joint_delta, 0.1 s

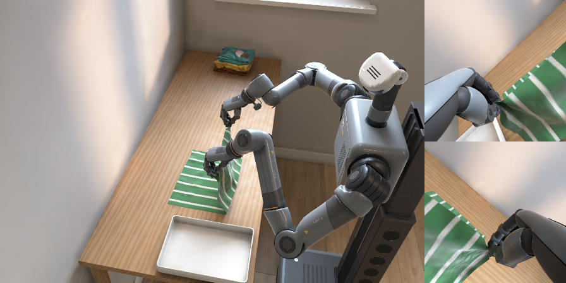R joints 38 72 -35 133 48 -79 62, 545 -192 211, 4 1 -100, 100 3 4, 0, tips 17 46 121, 24 57 126, 6 55 125, -13 48 121. L joints 35 26 -30 123 20 -103 42, 553 85 209, 5 1 -100, -99 14 -5, 0, tips 15 -45 121, 24 -54 124, 6 -55 124, -13 -51 121. Torso joints 676. Base. Camera 395 1044 1208, 13 -74 -66, -98 -19 1

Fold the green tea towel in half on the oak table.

R511478481463486512485500t504526485i498477489m500488494r500500500 L512495498458504525492500t507474485i499518491m500508496r500500500 B500500500
